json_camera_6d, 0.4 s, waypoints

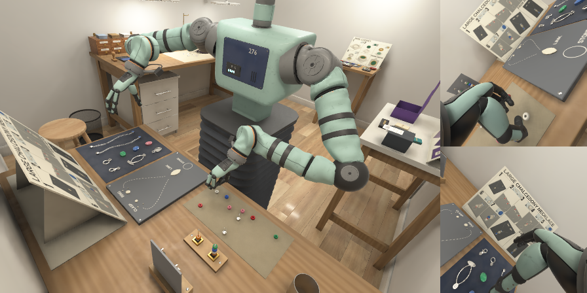R -319 -134 765, -10 81 57, -69 36 -63, 81, tips 13 -10 103, 18 89 104, 3 90 105. L -9 136 765, -10 82 57, 79 -28 55, 13, tips 14 -21 90, 14 -58 91, 6 -36 62. Base. Camera 582, 10 -81 -57
{"right": {"position": [-0.319, -0.134, 0.765], "rotation": [0.721, 0.458, -0.520, -0.686, 0.361, -0.632], "gripper": 0.081, "thumb": [0.013, -0.010, 0.103], "index": [0.018, 0.089, 0.104], "middle": [0.003, 0.090, 0.105]}, "left": {"position": [-0.009, 0.136, 0.765], "rotation": [-0.607, -0.506, 0.613, 0.788, -0.282, 0.547], "gripper": 0.013, "thumb": [0.014, -0.021, 0.090], "index": [0.014, -0.058, 0.091], "middle": [0.006, -0.036, 0.062]}, "base": [0.000, 0.000, 0.000]}

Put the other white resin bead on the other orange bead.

{"right": {"position": [-0.319, -0.134, 0.765], "rotation": [0.721, 0.459, -0.520, -0.686, 0.362, -0.632], "gripper": 0.081, "thumb": [0.013, -0.010, 0.103], "index": [0.018, 0.089, 0.104], "middle": [0.003, 0.090, 0.105]}, "left": {"position": [-0.013, 0.164, 0.784], "rotation": [-0.607, -0.506, 0.613, 0.788, -0.284, 0.546], "gripper": 0.014, "thumb": [0.014, -0.020, 0.090], "index": [0.014, -0.057, 0.092], "middle": [0.006, -0.036, 0.062]}, "base": [0.000, 0.000, 0.000]}
